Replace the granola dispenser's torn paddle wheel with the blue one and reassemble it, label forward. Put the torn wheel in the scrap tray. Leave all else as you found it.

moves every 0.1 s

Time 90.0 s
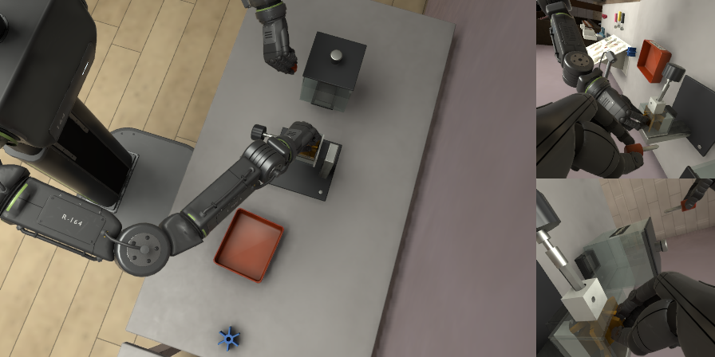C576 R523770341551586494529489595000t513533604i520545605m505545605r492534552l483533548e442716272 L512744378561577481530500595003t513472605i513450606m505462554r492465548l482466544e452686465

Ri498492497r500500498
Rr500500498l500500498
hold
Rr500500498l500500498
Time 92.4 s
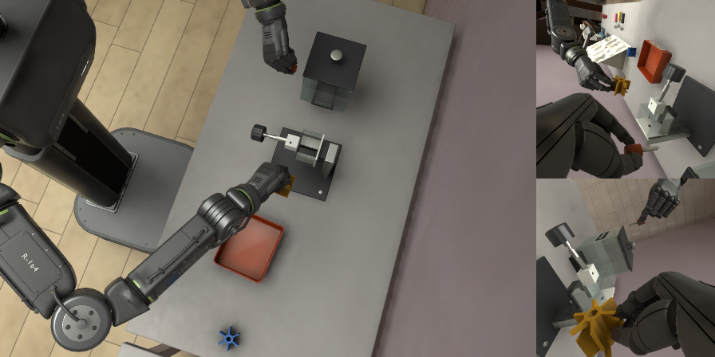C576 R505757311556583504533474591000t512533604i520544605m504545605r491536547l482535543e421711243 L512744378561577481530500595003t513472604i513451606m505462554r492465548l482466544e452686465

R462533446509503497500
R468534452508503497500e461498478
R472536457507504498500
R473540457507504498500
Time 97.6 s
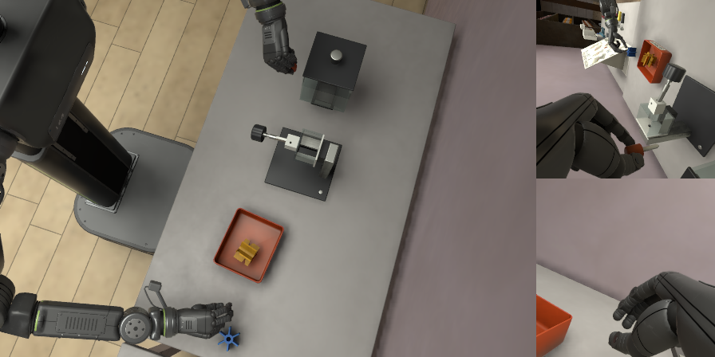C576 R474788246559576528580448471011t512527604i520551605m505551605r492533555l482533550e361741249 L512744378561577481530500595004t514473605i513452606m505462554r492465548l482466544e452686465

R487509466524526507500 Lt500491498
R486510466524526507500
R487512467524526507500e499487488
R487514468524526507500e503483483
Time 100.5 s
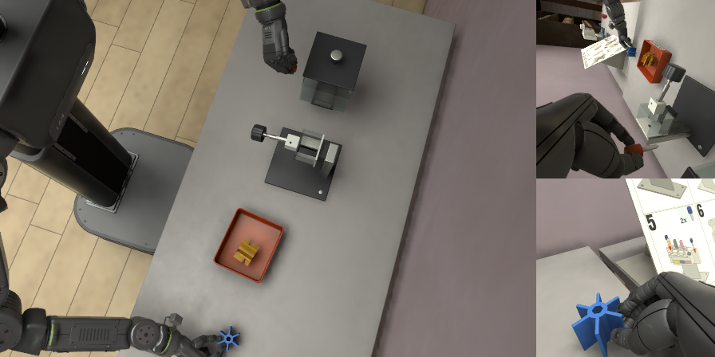C576 R471807226566568532543500410003t512531605i520546606m505546606r492533555l482533550e371735241 L512744378561577481530500595004t513473605i513451606m505462554r492465548l482466544e452686465

Rt500503499i499498499m500498499
Rt501511496i498496497m500496497r500501498l500500498
Rt502517492i498494496m500494495r500500497
Rt502518492i498493496m499493495
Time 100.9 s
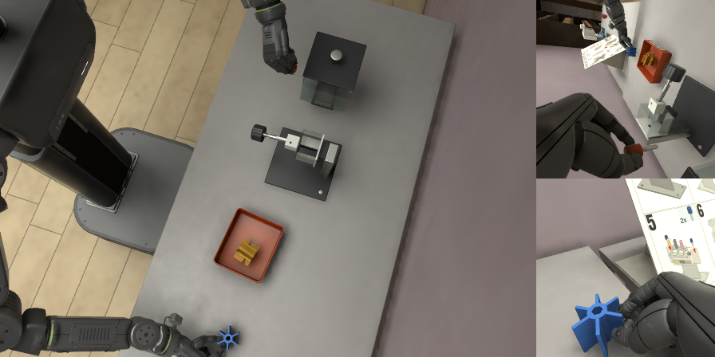C576 R471807226566569532543500410000t512533604i520545605m505545605r492534554l482533549e371735241 L512744378561577481530500595003t513473605i513451606m505462554r492465548l482466544e452686465

Ri498491497m499491496r500500498l501500498
Rt502516494m499491496r500500498
Rr500500498l501500498
Rr500500498l500500498
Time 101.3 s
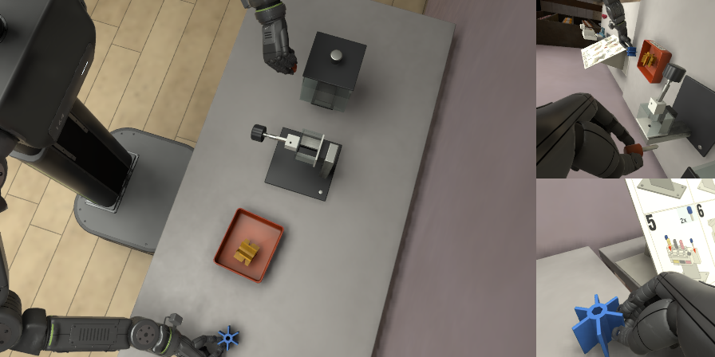C576 R471807226566568532543500410000t512533604i520544605m505545605r492533551l483533547e371735241 L512744378561577481530500595003t513473605i513451606m505462554r492465548l482466544e452686465

hold
Rr500500498l500500498
R497495499
R493487498
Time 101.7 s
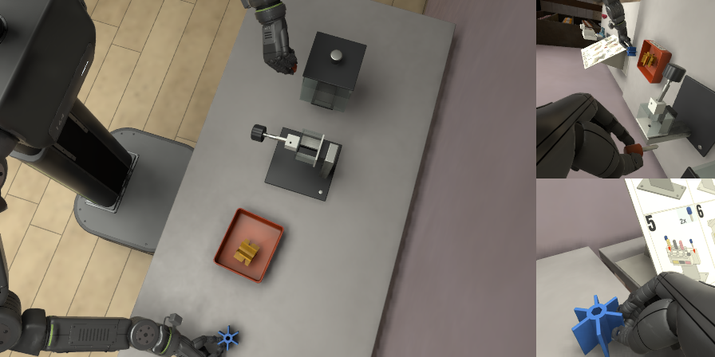C576 R470806226566568532543500410000t512533604i520544605m505545605r492533549l482533544e371735241 L512744378561577481530500595003t513473605i513451606m505462554r492465548l482466544e452686465

R488478495
R481471491r500501499l500501499
R480473491
R486481494
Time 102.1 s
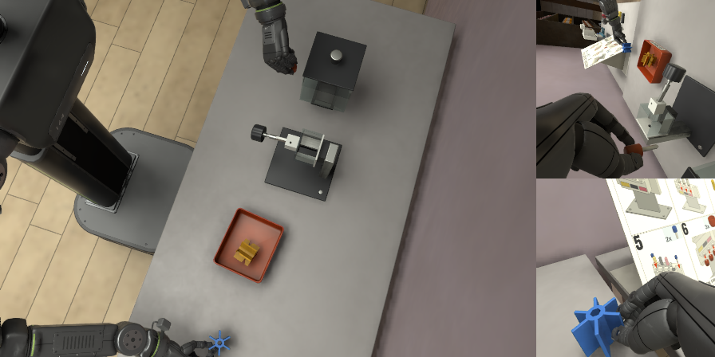C576 R465798223566569531543500410000t512533604i520544605m505545605r492534548l482534544e366727236 L512744378561577481530500595003t513473605i513451606m505462554r492465548l482466544e452686465

hold
Rt503517493r499501499l500501499
hold
hold
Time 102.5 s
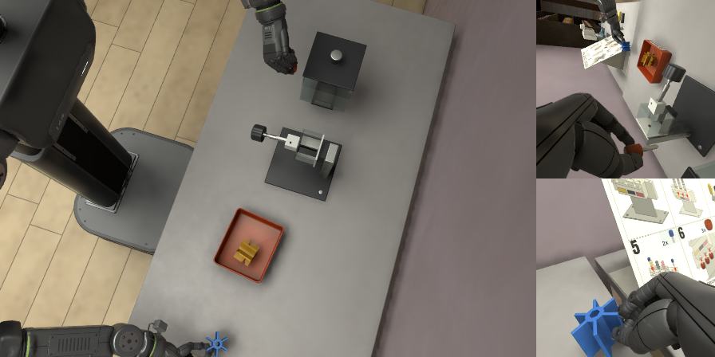C576 R465797223566569532543500410000t512533604i520544605m505545605r491535547l482535543e365724235 L512744378561577481530500595003t513473605i513451606m505462554r492465548l482466544e452686465

R503495508499494499500
R508489517498488498500
R516482530496480496500
R522476541494473495500
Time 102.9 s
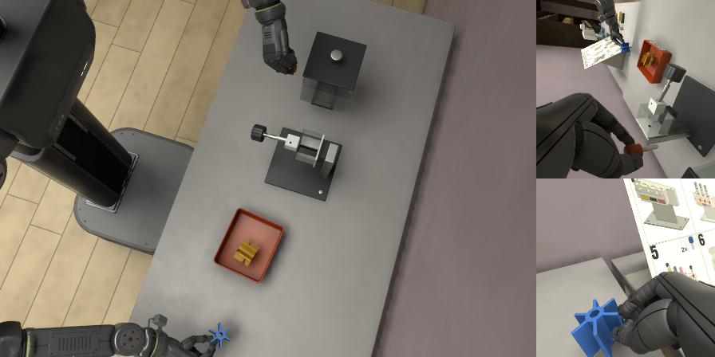C576 R468793229562568539556497417000t512533604i520545605m505545605r491535547l482535543e365724235 L512744378561577481530500595003t513473605i513451606m505462554r492465548l482466544e452686465

R525472548493468494500
R527470551491466493500
R527470551490466493500
R527469552489467493500
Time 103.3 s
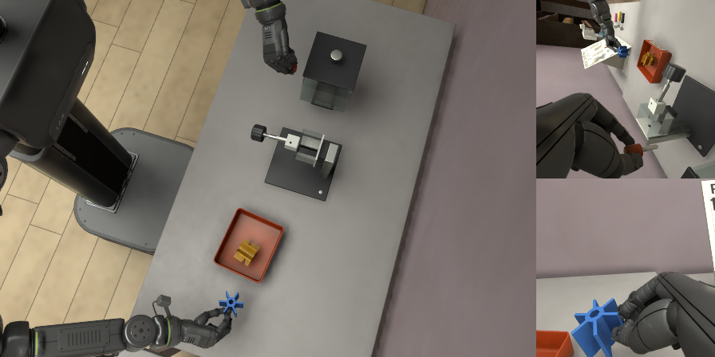C576 R476784246550569553581484443000t512533604i520545605m505545605r491535547l482535543e369723234 L512744378561577481530500595003t513473605i513451606m505462554r492465548l482466544e452686465

R527469552487467492500
R527469553486468492500
R528469553485469491500
R528468554484469491500
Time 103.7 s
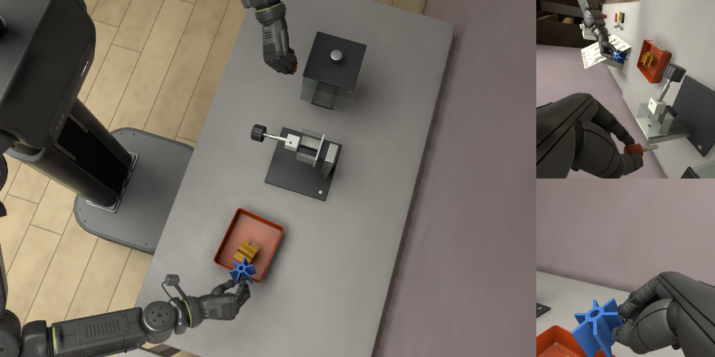C576 R485775263537573557593470478000t512533604i520544605m505545605r491535547l482535543e378722233 L512744378561577481530500595003t513473605i513451606m505462554r492465548l482466544e452686465

R528468554482470490500
R527468554481471490500
R527468554480472489500
R526468554479473489500e547487505
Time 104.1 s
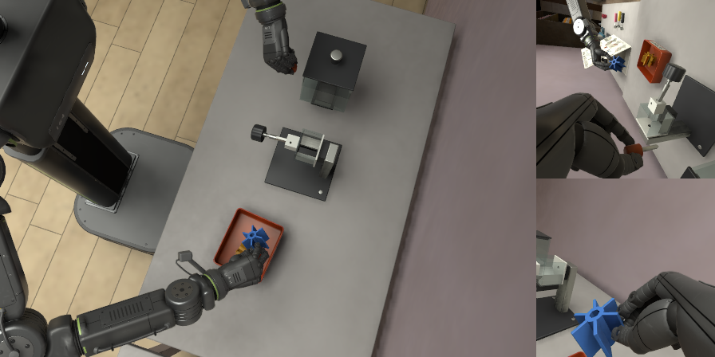C576 R494765281528581551590459516000t512533604i520544605m505545605r491535547l482535543e391720233 L512744378561577481530500595003t513473605i513451606m505462554r492465548l482466544e452686465

R526468555478474489500
R526468555478475488500
R526470555477476488500
R526471555476477487500
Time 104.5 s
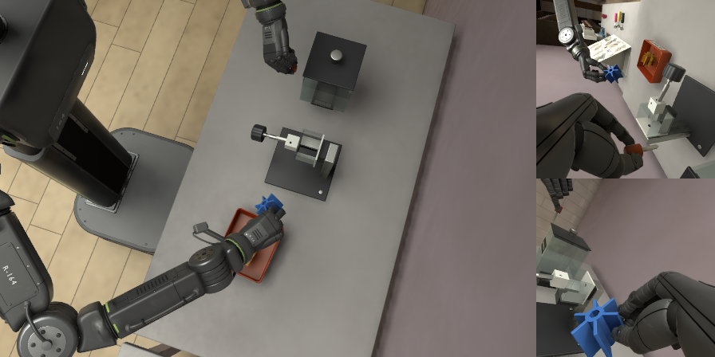C576 R502756298527589537574457551000t512533604i520544605m505545605r491535547l482535543e406715236 L512744378561577481530500595003t513473605i513451606m505462554r492465548l482466544e452686465

R526473556475478487500e553482523
R526476557475479487500e554481528
R526481559474480486500e553481533
R526486559474481485500
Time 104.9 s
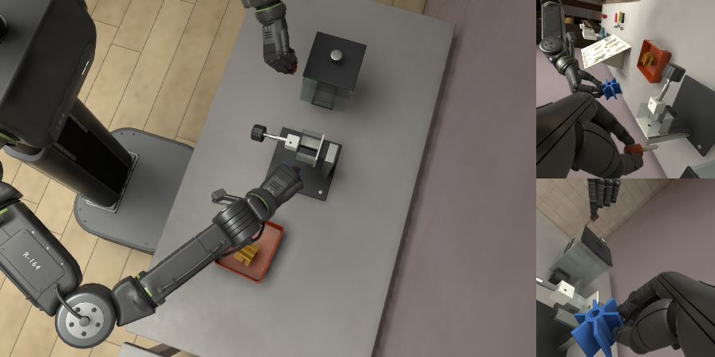C576 R512749316534592518553466578000t512533604i520545605m505545605r491535547l482535543e424710245 L512744378561577481530500595003t513473605i513451606m505462554r492465548l482466544e452686465

R526493560473482485500
R525500559473484485500
R522507553476486486500
R519513545481489488500
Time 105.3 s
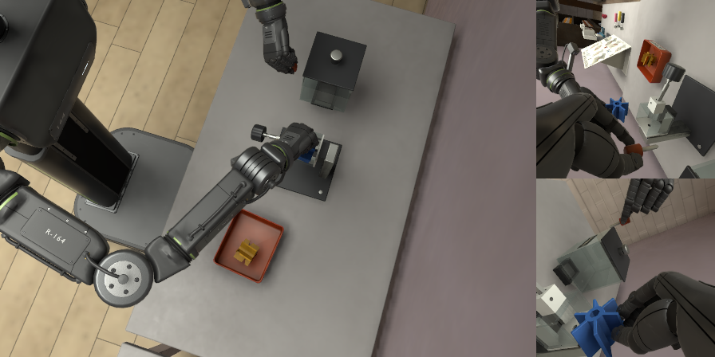C576 R520749335547588499533484593000t512533604i520545605m505545605r491535547l482535543e439706260 L512744378561577481530500595003t513473605i513451606m505462554r492465548l482466544e452686465

R513515532488493492500
R507513520493496495500
R502509509
hold
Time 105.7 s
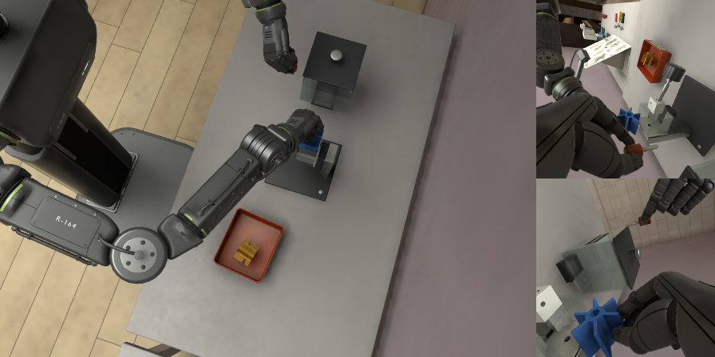C576 R524753341552585494527490596000t512533604i520545605m505545605r491535547l482535543e443707269 L512744378561577481530500595003t513473605i513451606m505462554r492465548l482466544e452686465

hold
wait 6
R498499499
hold
hold
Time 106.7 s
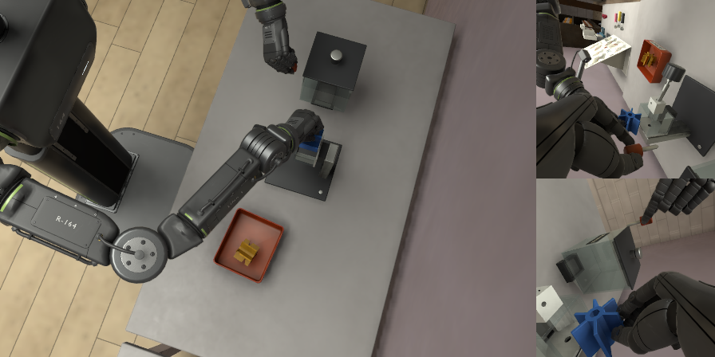C576 R524754341552585494527490596000t512533604i520545605m505545605r491535547l482535543e443707269 L512744378561577481530500595003t513473605i513451606m505462554r492465548l482466544e452686465

R497507499500500499500
R497514499
R497523499
R497527499500500499500e499512506
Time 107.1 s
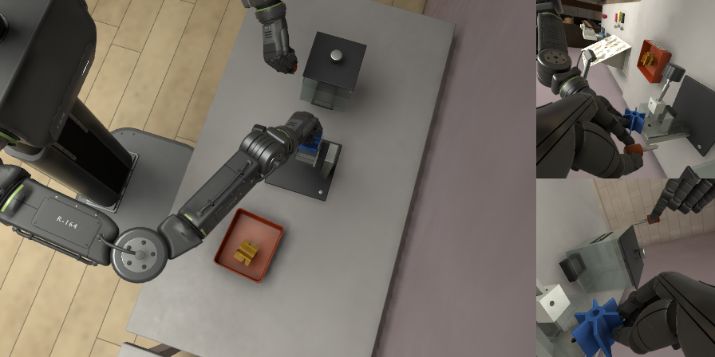C576 R523757341553585494527490596000t512533604i520545605m505545605r491535547l482535543e443710270 L512744378561577481530500595003t513473605i513451606m505462554r492465548l482466544e452686465

R498529499
R498529500
R498524500
R497519500
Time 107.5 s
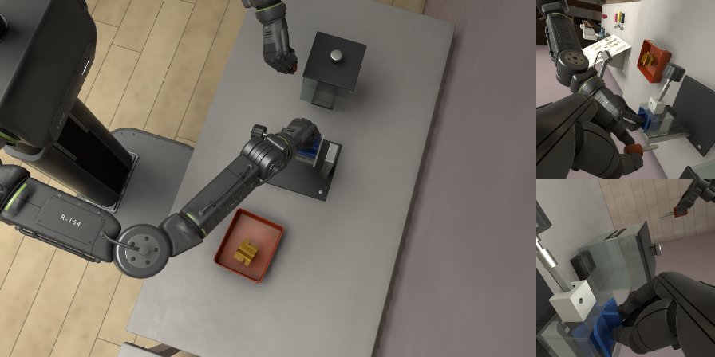C576 R523767341553584494527490596000t512533604i520545605m505545605r491535547l482535543e442714272 L512744378561577481530500595003t513473605i513451606m505462554r492465548l482466544e452686465

R498511499
hold
hold
hold
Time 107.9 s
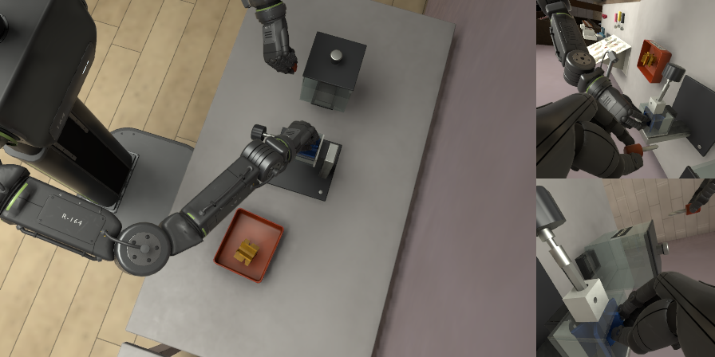C576 R523770341553584494527490596000t512533604i520545605m505545605r491535547l482535543e442715272 L512744378561577481530500595003t513473605i513451606m505462554r492465548l482466544e452686465

hold
Rt502509497i499496498m500496498r500501500
Rt500501500i500499500m500499500r500500499
Rt500499500i500501500m500501500r500499500
Rt500498500i500502500m500502500r500499500
Rt500498500i500502500m500502500
Rt500498500i500503500m500503500r500501500
